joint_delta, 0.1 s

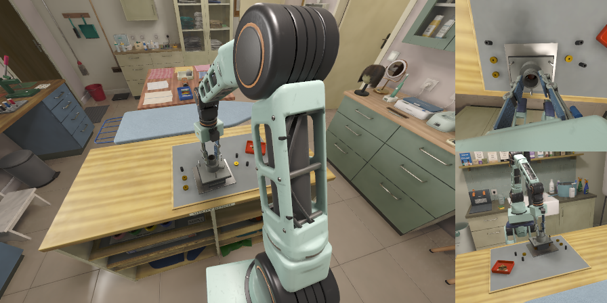R joints -8 24 8 102 -3 54 -9, 497 116 142, 0 1 -100, 43 -91 -1, 38. Torso joints 369. Base. Camera 1 122 649, 71 -11 -69, -16 -99 0

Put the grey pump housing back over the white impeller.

R500501500500500499500517
